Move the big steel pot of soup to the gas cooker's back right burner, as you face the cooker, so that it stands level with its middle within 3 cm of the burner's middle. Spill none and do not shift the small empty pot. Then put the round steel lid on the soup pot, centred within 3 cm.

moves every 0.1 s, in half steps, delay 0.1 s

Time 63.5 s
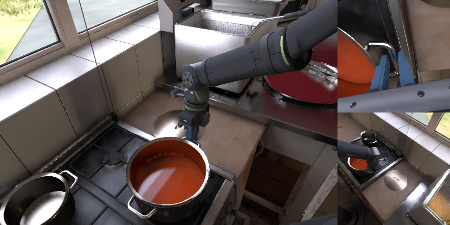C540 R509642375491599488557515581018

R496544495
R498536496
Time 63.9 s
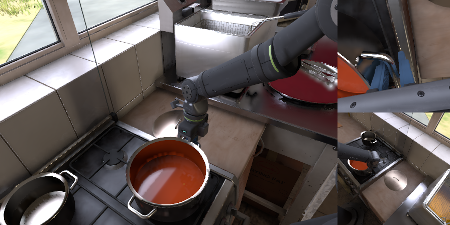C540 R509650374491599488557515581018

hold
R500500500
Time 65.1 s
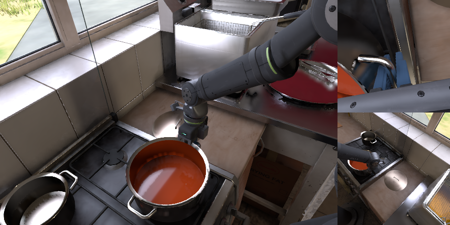C540 R509651374491599488556515582011

R494490492480504514500
R492482493478502515500
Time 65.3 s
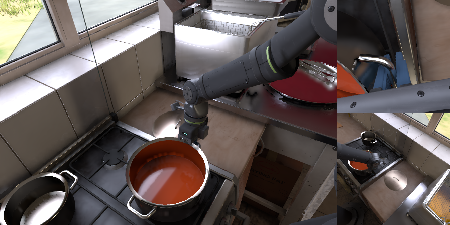C540 R508651373487597481555523580011

R493472494482502513500
R494464496487504510500
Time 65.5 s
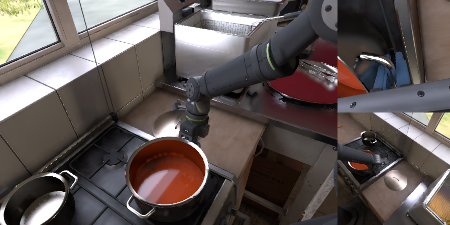C540 R508649373485597479555526579010

R495454494
R499450498485500509500
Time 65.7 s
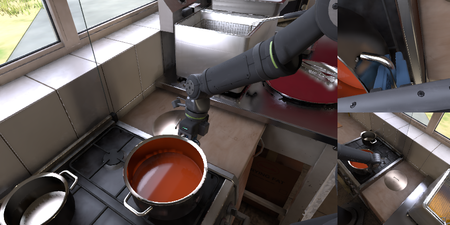C540 R507646373484596477555528578010

R500460500
R499476498
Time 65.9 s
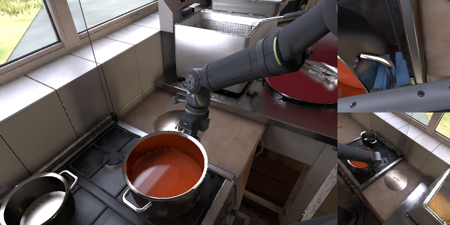C540 R507642373484596477555528579010

R498488496
R498490496485500509500
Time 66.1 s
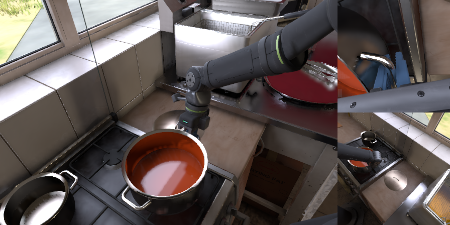C540 R507642373484596478556528578010

R499488498480500514500
R499490498484500512500
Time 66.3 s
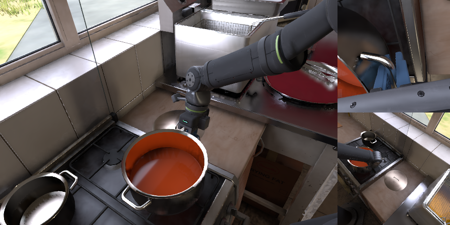C540 R507642373482595475555531578010

R501490497
R499492498488500508500
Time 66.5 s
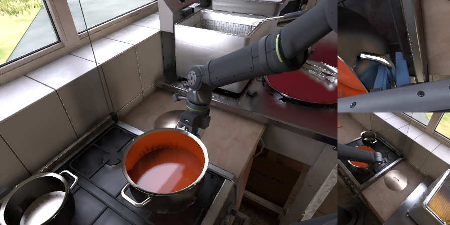C540 R507642373482595475555531578010

R497490504486502509500
R494490511486506509500
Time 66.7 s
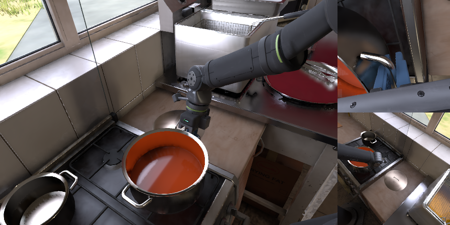C540 R507642373481595474555532577010

R491490524488510508500
R487490533488514508500
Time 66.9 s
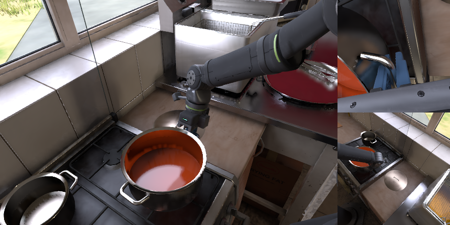C540 R506642376481595475558531576010

R479490541488518508500
R472490544488520508500
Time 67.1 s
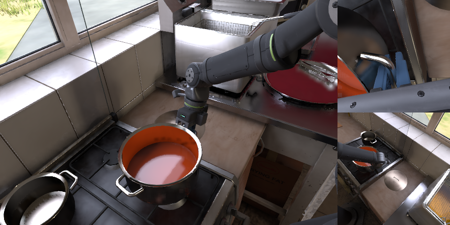C540 R504642380480595477563531571010

R463490544488522508500
R456490543491524509500
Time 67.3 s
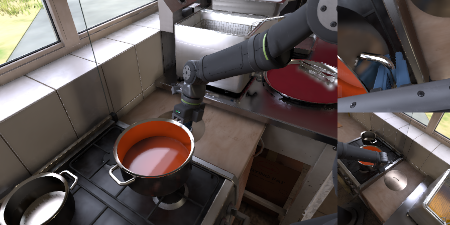C540 R502642384479595478567531567010

R449490537491526509500
R445488528490524511500
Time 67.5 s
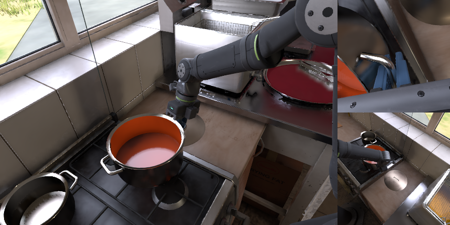C540 R496642389478596481576529558010

R436488524488524512500
R433488518491524513500
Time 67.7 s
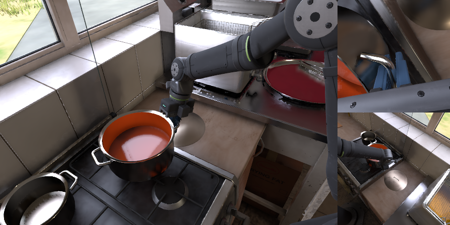C540 R490642392476595483581530550010

R432488510491522513500
R431488504493520512500
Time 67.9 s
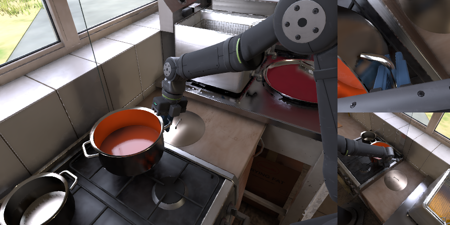C540 R483642394475596485586529543010

R438490500492516515500
R448492498493514514500
